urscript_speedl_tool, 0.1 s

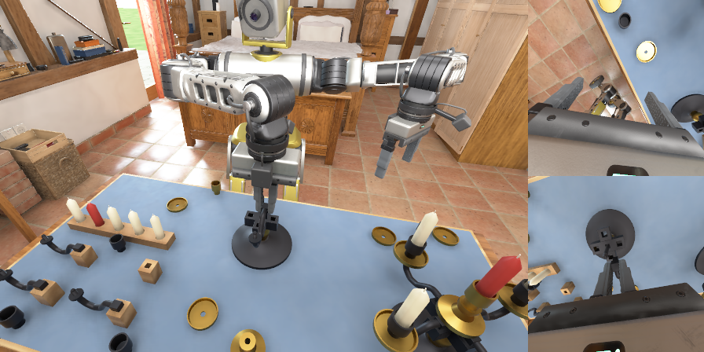R 7 329 358, 0 100 0, 97 0 -23, 13. L 321 322 500, 0 100 0, -81 0 -59, 110. Base. Camera 488, 1 59 81, 100 -1 0

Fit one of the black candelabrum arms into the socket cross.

speedl(in_tool([-0.008, -0.041, 0.032, 0.00, 0.00, 0.00]), a=5) # right
rq_move(255) # right
speedl(in_tool([0.000, 0.000, 0.000, 0.00, 0.00, 0.00]), a=5) # left
rq_move(0) # left
set_base([0.000, 0.000, 0.00])
